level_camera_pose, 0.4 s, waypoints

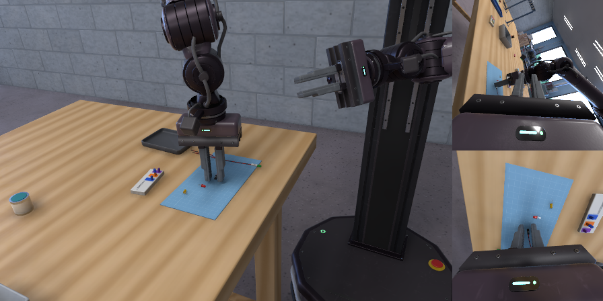R -49 372 591, 0 100 0, -98 0 18, 14. L 120 204 589, -92 3 -39, -18 -91 36, 14. Camera 390, -3 48 88, 100 7 0
R488593398500600500402500518014 L530551397408503461482409536014

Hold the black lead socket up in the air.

R488594398500600500402500518014
